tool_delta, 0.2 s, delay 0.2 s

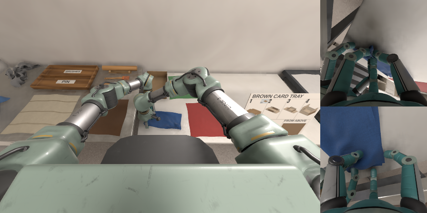R -88 678 316, 2 100 2, -82 3 -57, 56, tips 0 -36 147, 31 18 146, -31 18 147. L -71 669 377, 4 88 -47, 29 44 85, 5, tips 0 4 147, 11 -8 147, -12 -7 147. Base. Head 0 57. Camera 1494, 0 84 54, 100 0 0

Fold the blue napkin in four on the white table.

R500499502500500500489t500507500i495497500m505496500 L499500500500500500495t500485491i483511489m516509490 B500500500
